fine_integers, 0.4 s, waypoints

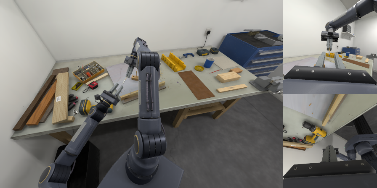R 411 -506 239, -1 70 -72, -100 -4 -3, 2. L 409 -405 219, 0 -97 26, -100 0 -1, 30. Camera 16 -69 707, 36 -55 -75, -84 -55 0
41134,-50606,23853,-18080,17221,7078,221,40898,-40524,21930,10087,-10176,13281,3049

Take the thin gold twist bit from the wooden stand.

40798,-46765,23253,-17069,17038,7891,0,40822,-40607,21909,10158,-10249,13145,3049
